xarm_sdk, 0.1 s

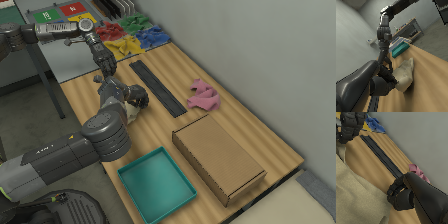R 568 36 38, 6 2 -100, 95 31 6, 0, tips 15 44 123, 22 57 125, 4 56 125, -13 52 122, -28 53 110. L 520 209 95, 0 -42 -91, 0 91 -42, 0, tips 13 -48 123, 22 -51 126, 5 -53 127, -13 -47 122, -27 -49 109. Base. Camera 278 -651 841, 36 55 -76, 84 -55 0
right.set_servo_cartesian([568.4, 36.3, 37.7, 176.4, 0.0, 108.0])
right.set_gripper_position(0)
right.move_thumb(15.5, 43.7, 122.6)
right.move_index(21.8, 57.2, 124.9)
right.move_middle(3.7, 56.0, 125.0)
right.move_ring(-12.7, 51.6, 121.8)
right.move_little(-27.7, 53.4, 109.6)
left.set_servo_cartesian([519.8, 209.0, 94.6, -155.3, 0.1, -179.9])
left.set_gripper_position(0)
left.move_thumb(12.6, -47.9, 122.8)
left.move_index(21.7, -51.4, 126.0)
left.move_middle(5.1, -52.9, 127.2)
left.move_ring(-12.6, -47.0, 121.8)
left.move_little(-27.2, -48.6, 109.2)
base.move(0.0, 0.0, 0.0)

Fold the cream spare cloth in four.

right.set_servo_cartesian([564.5, 31.8, 57.4, 177.2, 0.0, 108.0])
right.move_thumb(18.8, 69.5, 108.7)
right.move_index(20.3, 41.8, 118.5)
right.move_middle(4.4, 47.0, 121.0)
right.move_little(-27.7, 53.3, 109.7)
left.set_servo_cartesian([519.2, 205.5, 103.1, -156.3, 0.2, -177.9])
left.move_thumb(18.8, -74.3, 107.9)
left.move_index(18.8, -30.7, 116.4)
left.move_middle(4.7, -40.5, 120.6)
left.move_little(-27.3, -48.6, 109.2)
base.move(0.0, 0.2, 0.0)
